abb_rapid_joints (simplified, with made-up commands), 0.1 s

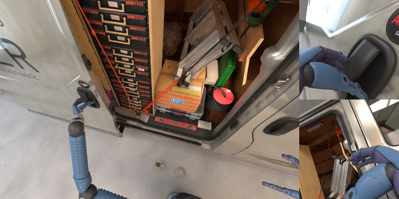R joints 127 39 -23 132 -120 91 -64, 425 -99 1379, 48 87 -14, 79 -36 49, 116, tips 15 -27 139, 23 111 142, 6 111 142, -11 112 137. L joints 141 93 -71 87 63 -71 89, 608 927 1189, 89 -15 -42, -16 -99 0, 50, tips 15 -10 145, 25 -76 144, 7 -73 145, -10 -89 138. Torso joints 90. Camera 222 346 2085, 48 17 -86, 28 -96 -4
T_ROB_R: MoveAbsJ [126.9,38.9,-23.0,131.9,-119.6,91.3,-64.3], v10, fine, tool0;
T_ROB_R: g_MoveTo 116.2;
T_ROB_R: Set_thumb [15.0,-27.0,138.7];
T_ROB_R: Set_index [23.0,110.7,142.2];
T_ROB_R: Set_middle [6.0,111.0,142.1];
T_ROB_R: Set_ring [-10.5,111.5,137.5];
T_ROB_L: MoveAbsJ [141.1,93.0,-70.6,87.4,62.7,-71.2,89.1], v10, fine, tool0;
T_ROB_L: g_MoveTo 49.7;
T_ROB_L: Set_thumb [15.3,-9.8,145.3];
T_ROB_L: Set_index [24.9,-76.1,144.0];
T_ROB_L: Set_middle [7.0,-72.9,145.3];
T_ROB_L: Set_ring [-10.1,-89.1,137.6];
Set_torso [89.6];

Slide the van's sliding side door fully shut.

T_ROB_R: MoveAbsJ [126.7,39.2,-22.6,132.0,-119.5,91.2,-64.4], v20, fine, tool0;
T_ROB_L: MoveAbsJ [140.8,92.9,-70.3,90.6,62.2,-72.6,92.0], v150, fine, tool0;
T_ROB_L: g_MoveTo 37.5;
T_ROB_L: Set_thumb [15.3,-13.8,145.3];
T_ROB_L: Set_index [21.9,-51.1,139.0];
T_ROB_L: Set_middle [6.0,-55.9,140.3];
T_ROB_L: Set_ring [-10.1,-87.1,137.6];
